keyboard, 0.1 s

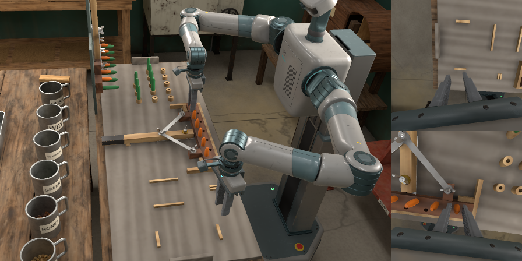R 76 1135 1524, 0 100 0, -21 0 98, 30. L 168 1023 861, 0 100 1, -39 -1 92, 34. Base. Camera 1204, 5 64 77, 100 -8 0

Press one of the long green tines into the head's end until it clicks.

R> r11
